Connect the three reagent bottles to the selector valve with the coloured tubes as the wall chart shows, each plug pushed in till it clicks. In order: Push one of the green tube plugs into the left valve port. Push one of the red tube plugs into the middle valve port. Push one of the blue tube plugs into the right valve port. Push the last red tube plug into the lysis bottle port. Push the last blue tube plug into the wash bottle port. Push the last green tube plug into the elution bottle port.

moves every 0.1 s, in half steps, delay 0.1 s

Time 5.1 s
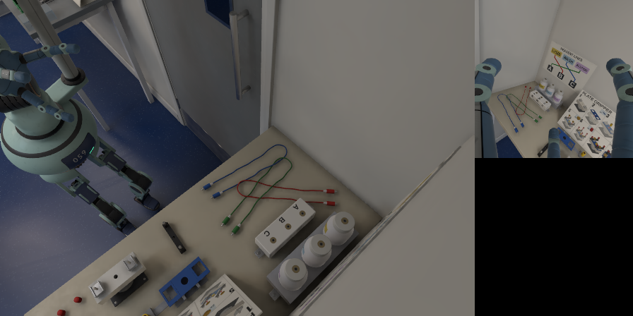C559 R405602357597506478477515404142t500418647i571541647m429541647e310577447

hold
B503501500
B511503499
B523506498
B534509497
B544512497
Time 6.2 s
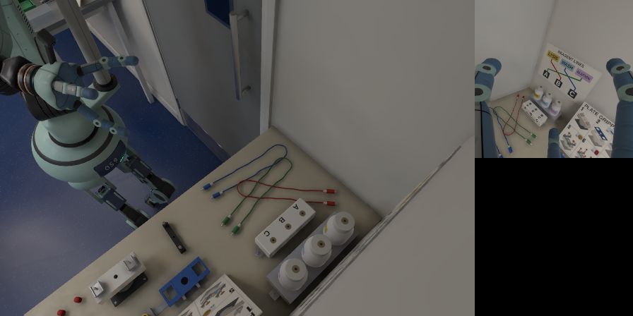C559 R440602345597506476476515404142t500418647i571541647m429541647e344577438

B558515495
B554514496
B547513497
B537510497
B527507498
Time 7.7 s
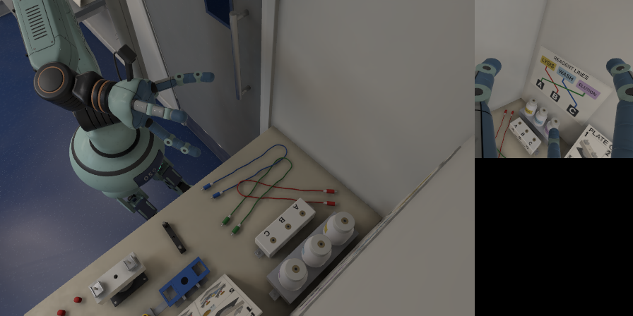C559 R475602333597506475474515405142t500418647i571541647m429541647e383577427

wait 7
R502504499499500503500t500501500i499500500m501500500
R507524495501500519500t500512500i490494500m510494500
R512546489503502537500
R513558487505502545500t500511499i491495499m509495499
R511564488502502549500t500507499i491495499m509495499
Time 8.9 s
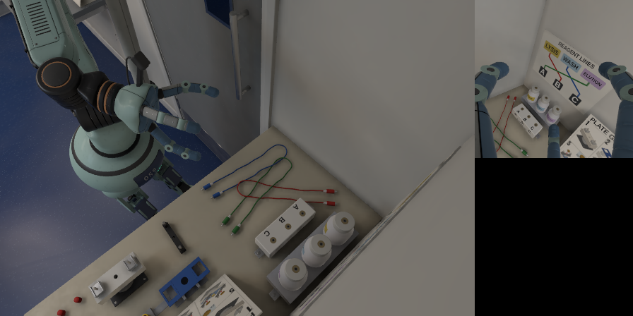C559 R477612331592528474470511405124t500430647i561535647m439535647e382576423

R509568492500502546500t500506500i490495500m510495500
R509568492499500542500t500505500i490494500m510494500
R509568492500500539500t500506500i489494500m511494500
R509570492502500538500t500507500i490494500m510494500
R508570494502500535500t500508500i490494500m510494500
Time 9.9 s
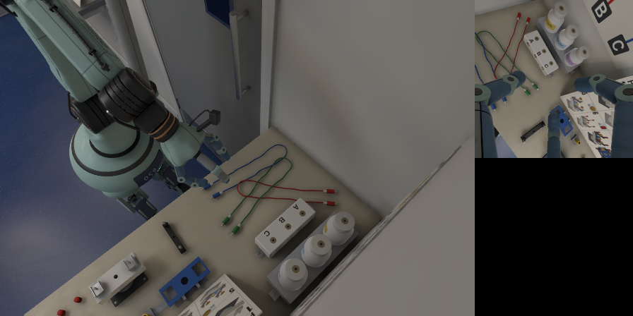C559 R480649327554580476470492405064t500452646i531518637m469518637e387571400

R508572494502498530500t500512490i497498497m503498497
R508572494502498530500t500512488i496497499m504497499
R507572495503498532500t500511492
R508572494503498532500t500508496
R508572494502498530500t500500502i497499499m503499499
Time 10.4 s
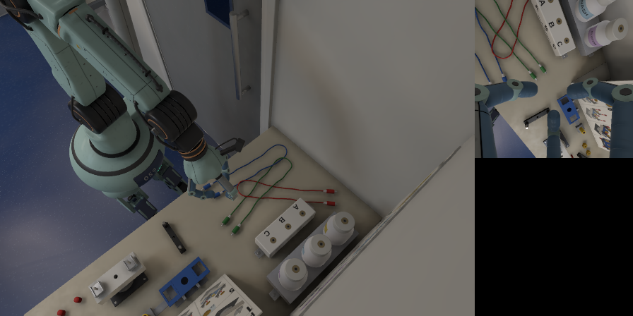C559 R482672325526594479475486404038t500472633i523513632m477513632e404573384

R507572495502498528500t500499501i493496496m507496496
R507574495503498525500t500499498i500500501m500500501
R505574494502498520500t500503497i502501501m498501501
R505574494502496513500t500504498
R505572497500496507500t500503500
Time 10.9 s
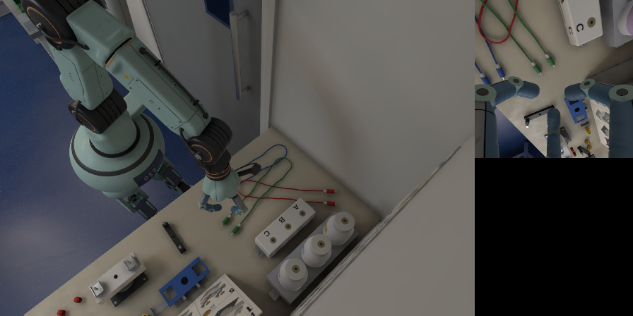C559 R483690323506598481480483404035t500472632i521512632m479512632e419578374

R503572498
R503572498
R501564497
R501548497
R500528500
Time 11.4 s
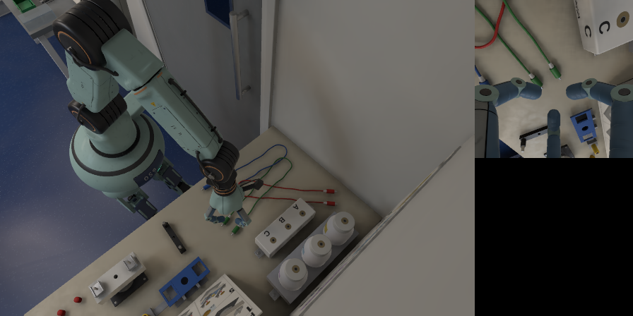C559 R484709323504598482481483403035t500474633i522513632m478513632e431585367

hold
hold
hold
R505520497500498500500
R509542492
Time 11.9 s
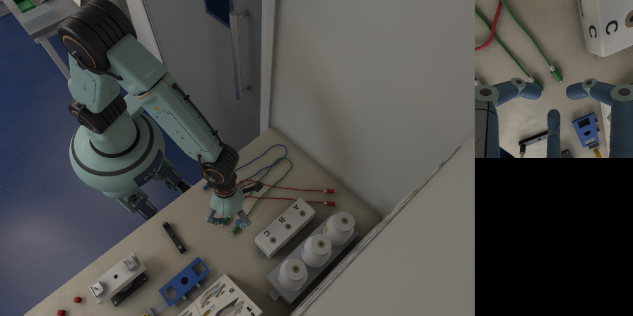C559 R485713322505598481482482403035t500474633i522513632m478513632e434587365

R509552492500498500500
R508552494500496500500
R505546497
R502536499
R500528500
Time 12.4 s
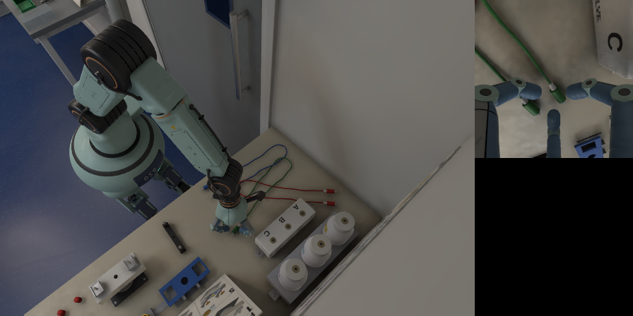C559 R486726321505598482484483403035t500474633i522513632m478513632e441594360

R500520500
R500512500
R499510498t500503502i496498500m504498500
hold
Ri496498500m504498500
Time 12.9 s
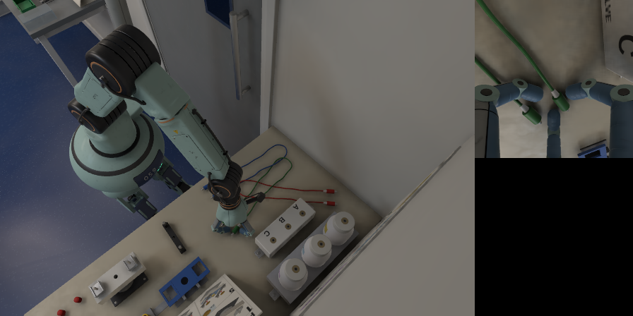C559 R486727321505598482484483403031t500477630i521512632m479512632e442595359

Rt500502502i496498500m504498500
Ri496498500m504498500
Rt500502502i496498500m504498500
Rt500502502i496497500m504497500
Ri496497500m504497500
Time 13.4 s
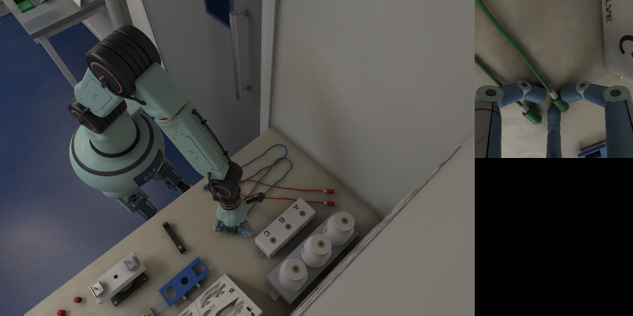C559 R486727321505598482484483403019t500482630i515509633m485509633e442595359

Rt500502502i501500500m499500500
Rt500499501i497499498m503499498
Rt500503499i491495494m509496494
Rt500506497i485492490m514493490
R499504498t500507497i485492490m514493490
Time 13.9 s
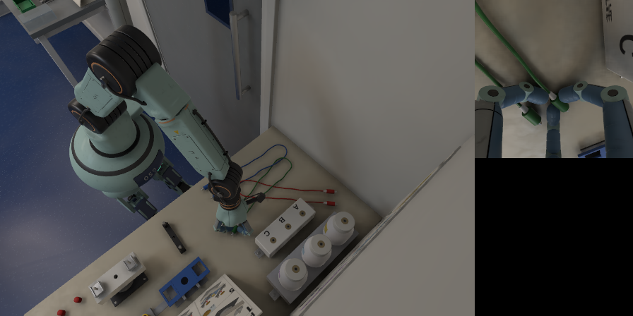C559 R486728321505598482484483403014t500484630i514507632m487506631e442595359

R499500498t500507497m514494491
R499492498i485493491
R499484498t500506497i485492490m513498492
R500476500
R500468500
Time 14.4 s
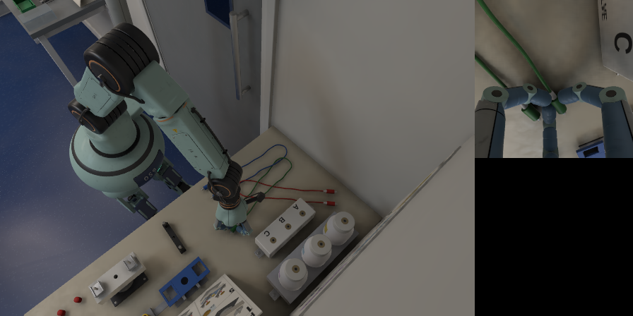C559 R486725321505598482484483403009t500488629i512508631m489499630e441594360

R500460500
R500454500
R502462499
R502480499
hold
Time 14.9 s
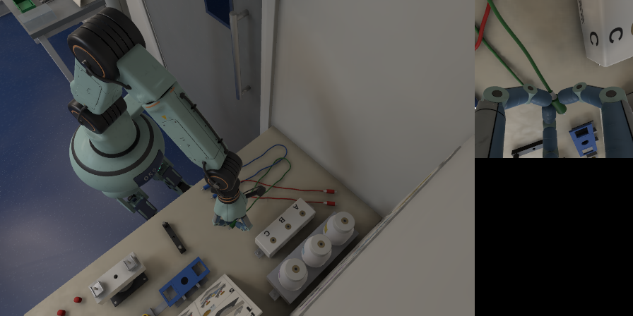C559 R486715321505598481484483403009t500488629i512508631m489499630e436589363

hold
hold
R503474501
R506446501502502499500
R516424501503510493500
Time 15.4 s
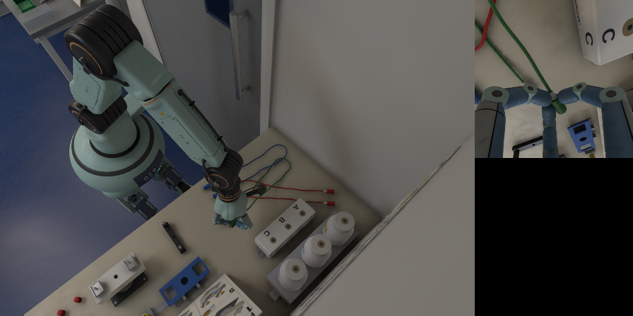C559 R487711321505598482484483403009t500488629i512508631m489499630e435588364

R528416502504518488500
R542422505512528475500
R552434508518534463500
R556450508522534458500
R558462506522530458500
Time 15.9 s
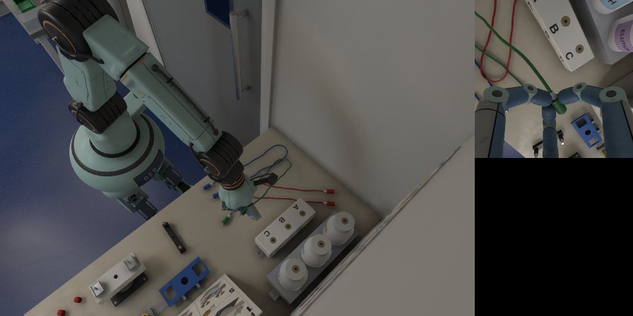C559 R499690323527596490457503410009t500488629i512508631m489499630e424581370

R557476505523526463500
R555486506522524465500
R552494505522522468500
R549500505522520473500
R547506504523518474500
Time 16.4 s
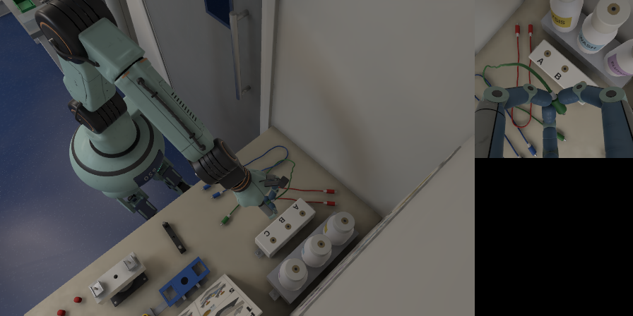C559 R513686325552585499445532423009t500488629i512508631m489499630e425582368

R544510504523516474500
R542514505522516475500
R542520505522516475500
R551532507525516476500
R559544505524514479500
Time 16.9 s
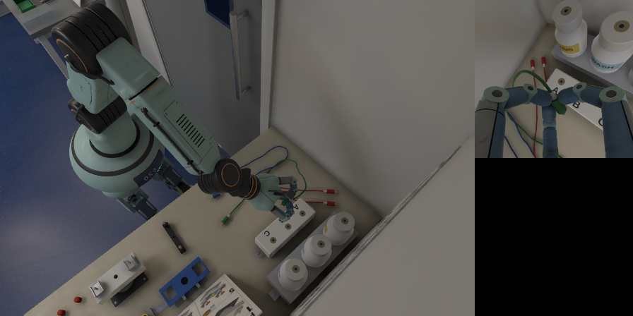C559 R526689326570571506445560442009t500488629i512508631m489499630e431586363

R558556506515510487500
R549560508
R533552506
R518542502
R508524502
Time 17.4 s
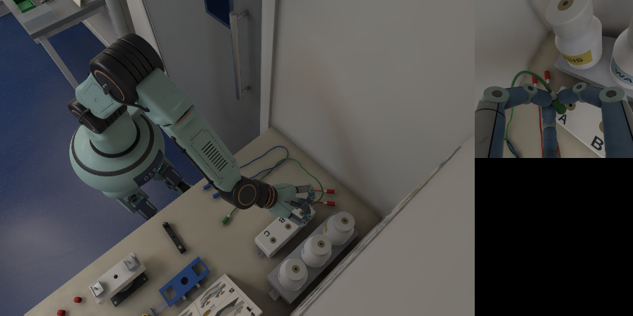C559 R540703328576564508447569451008t500489629i512508631m489499630e445599356

hold
hold
hold
R504512499
R511524498
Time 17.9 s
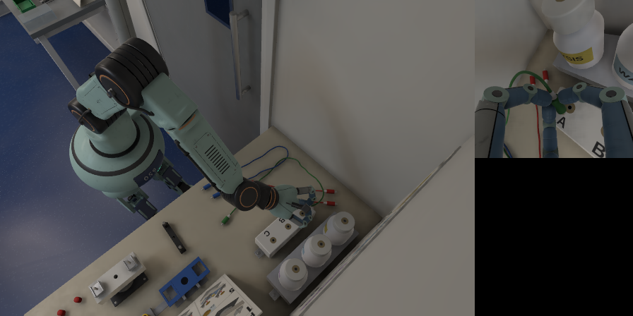C559 R540705328576564508447569451008t500489629i512508631m489499630e446600355

R512528497
R508524497
R503518498
R500512500
R498510501
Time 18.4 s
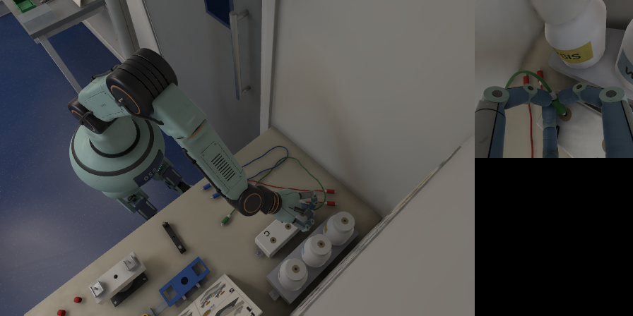C559 R542710327576564508447569451008t500488629i512508631m489499630e449604354

R498510501
R496510501
R493510500m512502494
R490508500
R484504501
